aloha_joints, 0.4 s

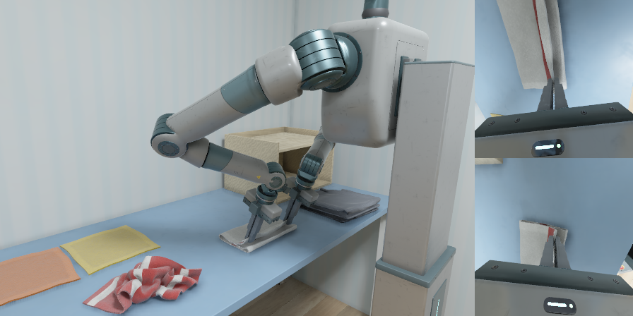R joints 54 29 -116 126 18 -87 23, 376 -110 44, 35 0 -94, -94 0 -35, 4. L joints 64 22 -130 126 -159 82 36, 376 108 44, 36 0 -93, -93 0 -36, 4. Torso joints 902. Base. Camera -346 895 563, 69 -69 -22, -70 -71 1
[1.125, 0.391, -2.266, 2.199, -2.778, 1.440, 0.632, 0.03, 0.946, 0.506, -2.032, 2.202, 0.318, -1.514, 0.405, 0.03, 0.902, 0.000, 0.000, 0.000]

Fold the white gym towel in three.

[1.128, 0.393, -2.263, 2.200, -2.763, 1.431, 0.626, 0.11, 0.946, 0.507, -2.028, 2.201, 0.333, -1.506, 0.401, 0.15, 0.902, 0.000, 0.000, 0.000]
